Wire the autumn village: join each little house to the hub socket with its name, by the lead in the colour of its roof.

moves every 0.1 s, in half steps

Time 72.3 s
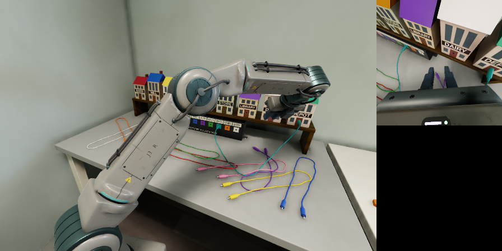C525 R580570412492574567599500512024e501526345

R480598514497468500500
R487596509497468500500
R495586503497468500500
R497570502496468498500
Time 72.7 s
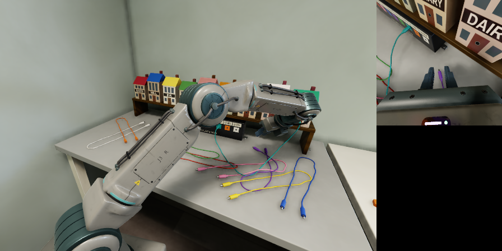C525 R577590415477575562594499535024e508535348

R497550500497472500500
R500534500497478500500
R500516500499486498500
Re501510509
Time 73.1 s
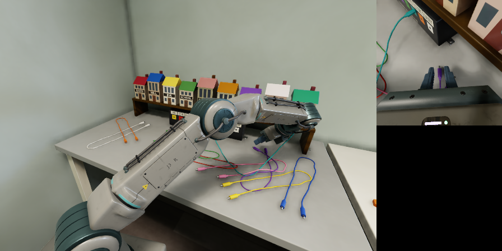C525 R577598415468577556586499551024e514543350

R500498500500500500500
hold
hold
R499512498500502500500
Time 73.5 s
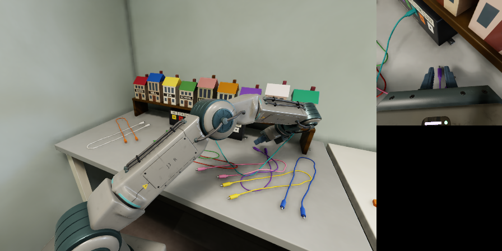C525 R577598415468577556586499551024e514543351

R499526498500504500500
R498532501500504500500
R498532501500504500500
R500530500
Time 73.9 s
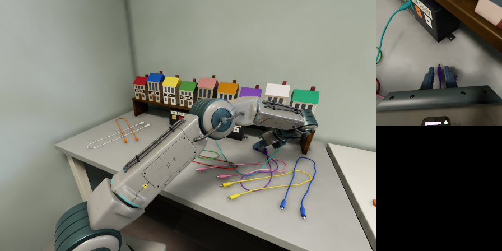C525 R576604415469576557588499548024e513543351

R500522500
R502512499
hold
hold
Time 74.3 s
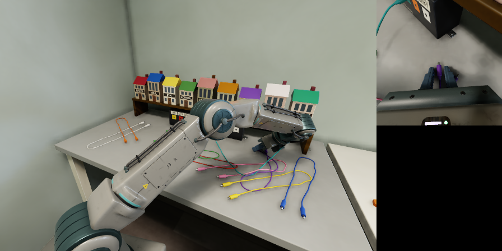C525 R576607415469576557588499548024e514544352

R500500500500500500476
hold
hold
hold
hold
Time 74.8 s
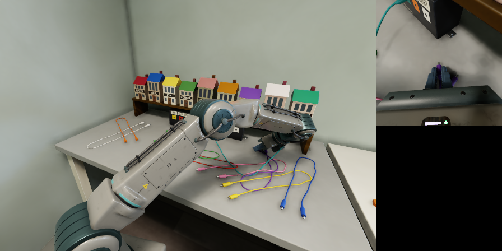C525 R576607415469576557588499548010e514544352

hold
R499484498500504500500
R496466498500510500500
R490444502500518500500
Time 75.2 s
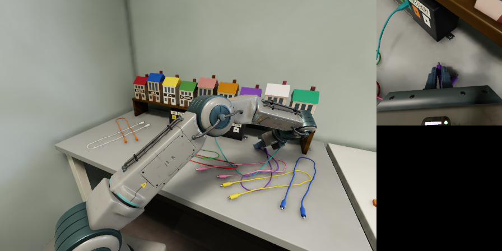C525 R576603415472576558590500543010e512541351

R482432510500524500500
R466424521500526500500
R447426532500526500500
R426442537500526500500
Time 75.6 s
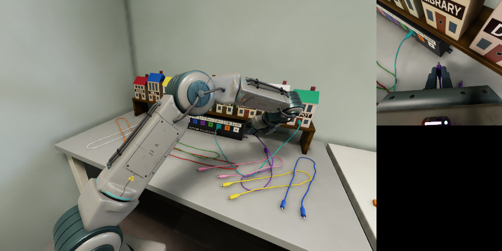C525 R567587420484576563597500525010e499527350

R414460538500528500500e402430495
R406478536500528500500e401438491
R403492536500526500500
R401502533500526500500
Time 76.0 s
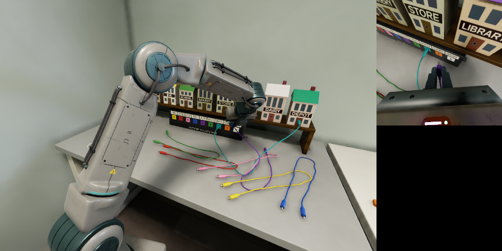C525 R546583428498576565600500504010e478514347

R401510533500528500500
R401516533500528500500
R404522533500526500500
R407528538500526500500
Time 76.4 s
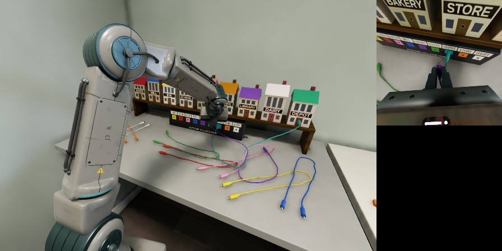C525 R525587435511576564599500483010e463507342

R413532543500528500500
R435532547500528500500
R460528547500526500500
R483522539500524500500
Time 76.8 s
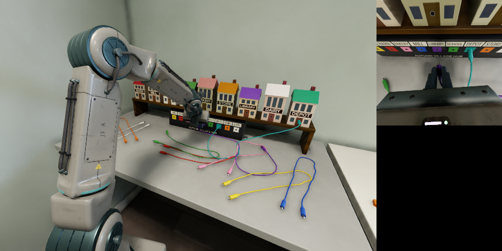C525 R513594445524576561593500464010e454507346

R498512528500522500500
R503504515500514500500
hold
hold
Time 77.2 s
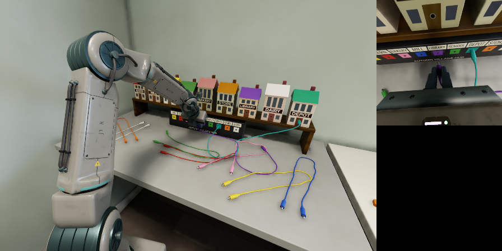C525 R513595448529576558590500456010e449509351

hold
hold
hold
R506500513
